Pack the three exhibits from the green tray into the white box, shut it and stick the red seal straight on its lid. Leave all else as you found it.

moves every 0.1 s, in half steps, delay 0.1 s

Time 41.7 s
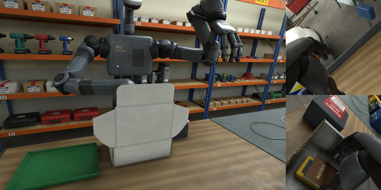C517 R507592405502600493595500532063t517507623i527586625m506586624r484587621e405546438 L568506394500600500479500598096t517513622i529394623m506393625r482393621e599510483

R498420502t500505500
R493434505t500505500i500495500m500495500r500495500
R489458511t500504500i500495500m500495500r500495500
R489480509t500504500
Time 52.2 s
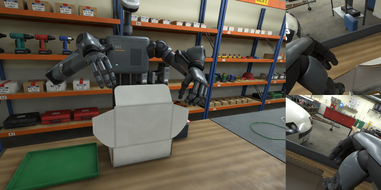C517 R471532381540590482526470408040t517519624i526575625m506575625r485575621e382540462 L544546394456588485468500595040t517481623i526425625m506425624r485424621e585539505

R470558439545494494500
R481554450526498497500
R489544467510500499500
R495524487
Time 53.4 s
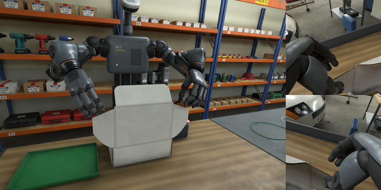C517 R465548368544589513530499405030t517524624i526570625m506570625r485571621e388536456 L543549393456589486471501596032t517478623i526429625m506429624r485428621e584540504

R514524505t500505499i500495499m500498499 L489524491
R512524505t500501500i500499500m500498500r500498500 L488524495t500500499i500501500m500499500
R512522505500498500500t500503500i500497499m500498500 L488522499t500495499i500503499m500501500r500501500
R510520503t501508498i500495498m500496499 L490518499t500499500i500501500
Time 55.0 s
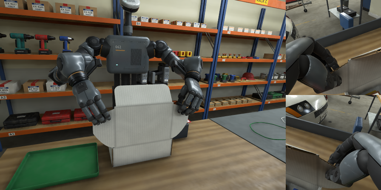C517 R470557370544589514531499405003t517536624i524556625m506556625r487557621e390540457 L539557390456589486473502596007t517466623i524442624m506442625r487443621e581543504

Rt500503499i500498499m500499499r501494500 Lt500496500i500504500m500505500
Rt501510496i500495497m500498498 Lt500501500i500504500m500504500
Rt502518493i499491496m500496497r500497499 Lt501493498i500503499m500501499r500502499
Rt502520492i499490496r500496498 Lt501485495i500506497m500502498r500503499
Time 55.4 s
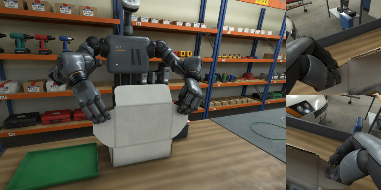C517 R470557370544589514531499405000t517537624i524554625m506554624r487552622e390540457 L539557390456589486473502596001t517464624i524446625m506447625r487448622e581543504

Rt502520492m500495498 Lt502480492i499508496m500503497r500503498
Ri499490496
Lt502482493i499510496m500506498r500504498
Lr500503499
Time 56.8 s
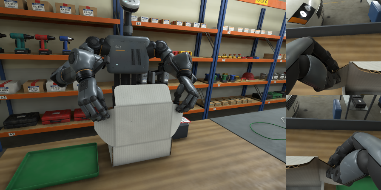C517 R469557374548587509492515401000t516538623i524552624m506553624r487553622e392543459 L537557394455587479436485575000t516462623i524448624m506447625r487447621e576547501

R508502519527548491500 L485500511516452522500
R510502517527548489500 L483500508514452523500
R512502517525548486500 L481500508512452525500t503480492i499507497m500505497
R512504519523546486500 L481500508512454525500
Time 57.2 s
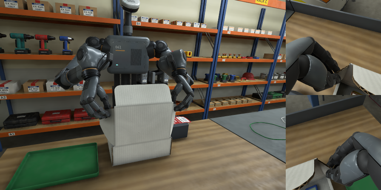C517 R470557377556582506460534415000t516537624i524552624m506553624r487552621e397546458 L535557396451582471417467545000t516463624i524448624m506447625r487448621e569550497

R514504519521544486500e526512501 L479502506510456525500
R516506520522544484500t504522492i499492497 L477502506508456525500
R516508520518540484500 L479504506504458522500
R514508519512536483500i499493497m500494498r500496498 L479504506500462520500
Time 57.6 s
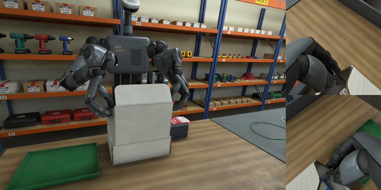C517 R472557380564577496438549438003t516534624i524552624m506555624r487552622e403549458 L532557398450577459414451513003t516465624i524447624m506444624r487447621e561554494

R512510521506532482500 L477506510494468518500t505476492i500506498e475520512
R510514525502528482500 L479508514488474515500e484524524
R505520531490518481500t505527490i500494498r500496498 L478516522479482510500e493532546
R500526536478508482500 L477522530472492503500
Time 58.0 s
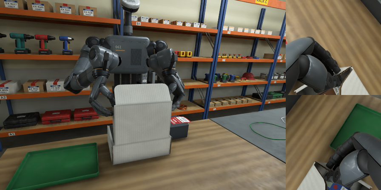C517 R473557383568571481429556457006t516531625i524552624m506556625r487554622e406554462 L529558400457571444417444493006t515468625i524447624m506443625r487446622e556558495

R496530538479502486500 L479524532474498501500
R497532534485498486500 L481528530480502502500
R497534530489496487500 L484530524484504502500t506473491
R497538528489496489500 L484534524484504502500
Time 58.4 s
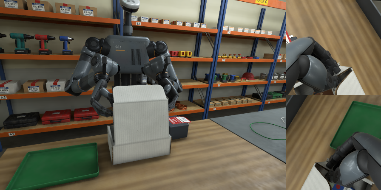C517 R472560391572560466432554451007t515531625i524552624m506557625r487554622e399561475 L526561407462560430416445499007t515469625i524447624m506443625r487446622e557564508

R497540526487496489500t507528490i500495498e468516561 L484536523484506502500
R498542524487494489500 L486538521482508500500
R498544522485492490500 L486540517482508500500e501512568
R496546520485492490500 L488540515482508498500e485516573
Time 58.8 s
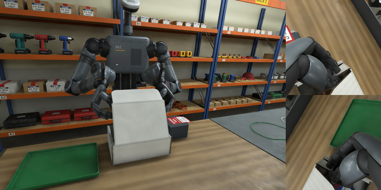C517 R470566397576552460435552444007t515531625i524553624m506557626r487554622e392565488 L524566413463551423415448507007t515468625i524447624m506443626r487446622e559567521

R494546518485492492500 L488540515482508496500e475516572
R494544516484492494500 L490538515482508496500t507473491m500510496r500504498e473514570
R497544514484492494500 L493538513482508496500e471510566
R497542512484494494500 L493536509482506494500e468508561
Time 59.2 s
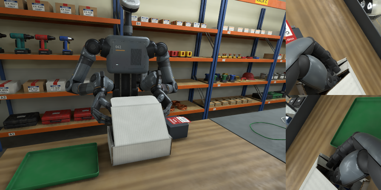C517 R468573401579543456439545435007t516532625i524553624m506557626r487554622e388566501 L522573417462543418413454516007t515468625i524446624m506443626r487447622e555570535

R497542512485494492500 L493536507482504496500e464506557
R499540510487494493500 L495534506484504498500e465504551
R499530506 L496522504490506499500t508474490r500502499e479500532
R500516500500496496500
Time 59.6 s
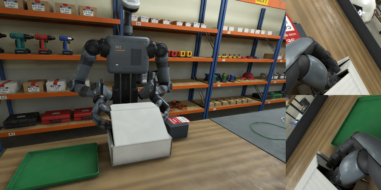C517 R468579403581534452442538428007t517532625i524554624m506557626r487553621e388568512 L522580419463534413411461523006t516467625i524446624m506443626r487447621e547572547

R500516500 L498508498502504502500
Rt506528490m500491496r500498499
hold
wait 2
R503502494512496499500 L499494492510504505500
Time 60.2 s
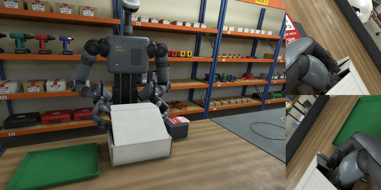C517 R468579403581533451442537428007t518532625i524554625m506557626r487552621e388568513 L521580419463533413410462524006t518467625i524446624m506443626r487448621e545572548

R503488488520498502500 L501480486517504508500
R506478484522496504500 L502472484519504508500
R506476484520496506500 L504470484518504506500
R506476484518496506500t504528490r500499500 L503472486516504506500t504474491m500511495r500501500
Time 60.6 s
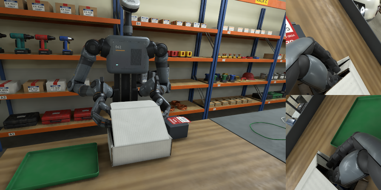C517 R468576402580539454440542432007t518532625i524554625m506557626r487552621e387567506 L522577418462540416412458520006t518467624i524446625m506443626r487448621e545573543

R503478488514496503500t502521493i500495498m500493497 L505474490514504505500t503480494i500506498m500508497
R488478501508496501500t500507498i500498499m500498499 L511474509t500493498i500502499m500503499r500499500
R468476515t499499500i500500499m500501500r500501500e467482507 L517472532t499500500i500499500m500499500e518494522
R453474524t500499500i500501500m500502500r500501500 L524472547t500500499i500498500m500498500r500499500
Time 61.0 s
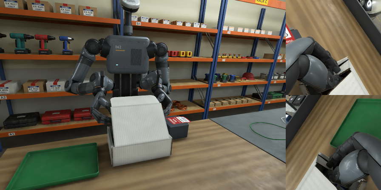C517 R468571400578547459439545435008t519531625i524554624m506557625r487553621e387566499 L523572416461547421413454516008t518469625i524446624m506443626r487447621e545573537

R449472525500496500500t500501500m500502501r500499499 L526474547500502500500t501497499i500498500m500499500r500503499
R449472507499490508500t501501499i500502500m500502500r500501500 L529486529502508496500t501499499i500497500m500497500r500498500
R455476488498480520500t500497499i501508500m500506499r499508500 L532496503503514492500t500504499i501492500m500494499r499492500
R468476475495470534500t499492499i501513500m500511499r499513500 L532504481508528485500t499510499i501487500m500488499r499489500
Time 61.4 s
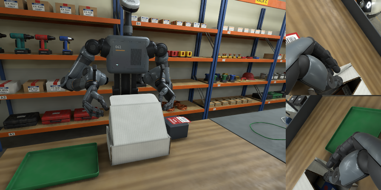C517 R458565404578549461440544433010t518530625i524555624m506558626r487553621e378561503 L528567425459548422413455518008t518468624i524445624m506442626r487447621e549572543

R482472474492462541500t499488499i502518500m500515499r498517500e452438439 L533506469511544475500t499514500i502483501m500485500r499486500e577472473
R496470480491458545500t499485500i502519501m500517500r498518500 L534510463511554469500t499516500i502482501m500483500r499484500e592458465
R507470487493458546500t499483499i502519500m500516500r498520500 L532508463509560467500t500517500i502481500m500484500r498482501e592450461
R519470496493458546500t499482500i502518500m500518500r499515501 L528508463507562467500t500518500i502482500m500483500r498478500e585444458
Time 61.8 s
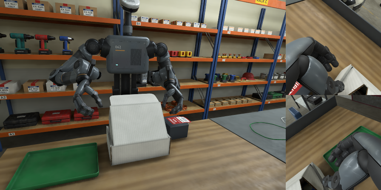C517 R453561400569569478450524417037t517519624i526573624m506573625r485570621e368549491 L535568420448560440415467541037t517481624i526427625m506427625r486432621e564566539

R528470503493456546500t500481500i502518500m500518500r498520500 L526508460505564466500t500519500i502482500m500482500r498483501
R539470510494456544500t500484500i502516500m500519500r498519500 L524508462503564468500t500517500i502482500m500481500r498479500
R548470519494454542500t500484498i501514500m500518500r498517499 L522508464499564468500t500516498i501487499m500482499r498483500
R560470528494454542500 L521506466495564467500i501492499
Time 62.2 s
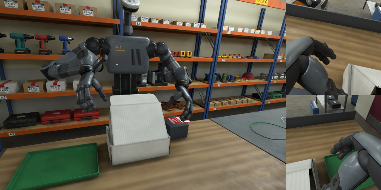C517 R458555401547588493475506403082t517497624i528595625m506595625r483594622e367537476 L540570412443576470437483576082t517503624i528404625m506405625r483408622e580553530

R571470535494454542500i501506499r499507500 L519506468493564469500i501495498r499492499
R586472541496454540500 L517508470491564471500m500498500
R597478540496456538500 L515510473489564471500
R603486536497462530500r500501500 L515508475485564472500
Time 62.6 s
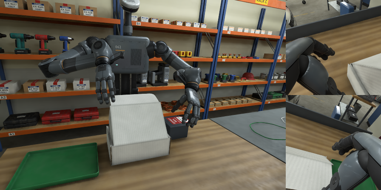C517 R471550408519598500509498400096t516487622i529605624m506607625r482606621e377531460 L545572406453588491477497597096t517512622i529397624m506393624r482394621e589541520

R601494532498472522500 L512506477482564474500
R580502522499484512500 L512504479480564474500
R555506509499492506500 L510504481476564476500
R528504503 L508504481474564477500
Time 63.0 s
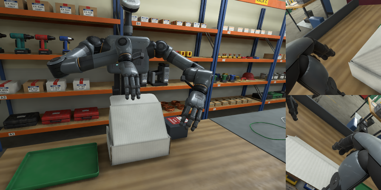C517 R491549415500600500530500405096t517487622i529606624m506607625r482607621e396529447 L548573401469595499525509596096t517513622i529398625m506393625r482393621e591534512

L508506483472564477500
L510506483470562479500
L512508481468560483500
L514510479465558485500
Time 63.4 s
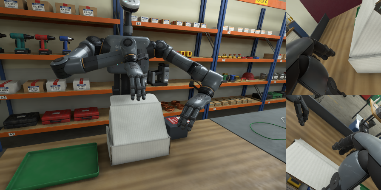C517 R494549415500600500531500405096t517487622i529606624m506607625r482607621e400529446 L551575397483598490568519571096t517513622i529398625m506393625r482393621e589532505

L516512476467552487500
L519516470477536490500
L517516468486518495500
L510510479494508497500
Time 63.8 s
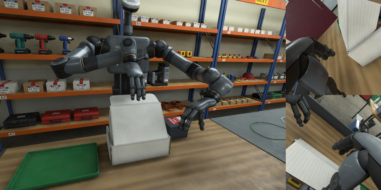C517 R495549415500600500531500405096t517487622i529606624m506607625r482607621e400529446 L554577391486596474590523537096t517513622i529398625m506393625r482393621e584534497

hold
L500500500
hold
L496502500
